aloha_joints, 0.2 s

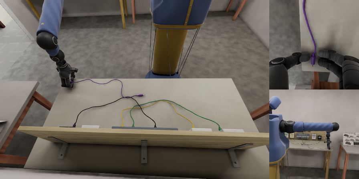R joints 102 77 -121 91 -71 -7 98, 637 -766 852, 2 -15 -99, 99 11 0, 21, tips 0 -22 158, 15 20 157, -15 22 160. Torso joints 740. Camera 1126 -165 1570, -55 -13 -83, -14 99 -6
[1.773, 1.336, -2.120, 1.594, -1.234, -0.123, 1.716, 0.14, 0.000, -0.022, 0.158, 0.015, 0.020, 0.157, -0.015, 0.022, 0.160, 0.740]

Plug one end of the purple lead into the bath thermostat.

[1.766, 1.334, -2.123, 1.592, -1.226, -0.125, 1.714, 0.14, 0.000, -0.023, 0.158, 0.015, 0.022, 0.161, -0.015, 0.022, 0.161, 0.739]
